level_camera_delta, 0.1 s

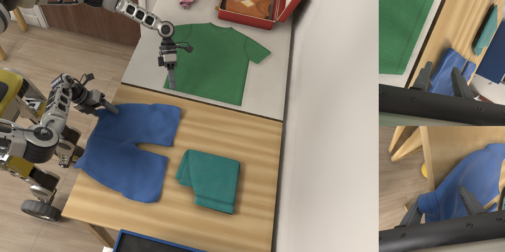R -237 1030 635, 61 79 -3, 79 -61 -4, 67. L 8 965 738, 14 69 -71, 5 -72 -69, 39. Base. Camera 1836, 7 86 50, 100 -8 0

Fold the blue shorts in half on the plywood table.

R493496500500501500490 L500500500 B500500500
